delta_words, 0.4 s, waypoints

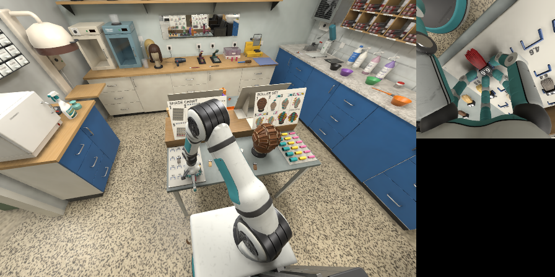R -100 877 454, 0 100 0, -16 0 99, 93, tips 0 -119 127, 25 -8 146, 13 18 147, -13 18 147, -26 -8 147. Base. Head -11 48. Camera 906, 0 75 67, 100 0 0

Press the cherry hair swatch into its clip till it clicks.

R right 13 up 17 near 14 ccw 1 open 1t500500500i500500500m500500500r500500500l500500500 B500500500
